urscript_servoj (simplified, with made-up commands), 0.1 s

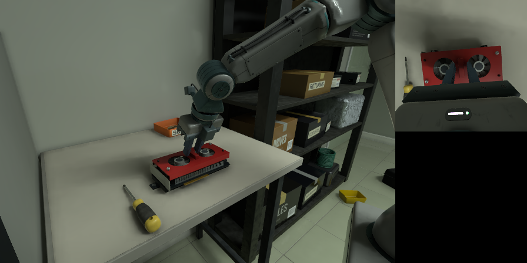R joints 16 23 47 107 -47 48 -108, 572 146 75, 39 -12 -91, -27 -96 1, 27. Torso joints 340. Base. Camera 228 559 332, 58 -74 -35, -78 -62 0
servoj([0.2765, 0.3957, 0.8242, 1.8701, -0.8173, 0.8330, -1.8915])
rq_move(192)
set_torso([0.340])
set_base([0.000, 0.000, 0.0000])

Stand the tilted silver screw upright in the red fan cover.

servoj([0.2837, 0.3783, 0.8268, 1.8385, -0.7703, 0.8740, -1.8733])
set_base([0.000, 0.000, -0.0002])
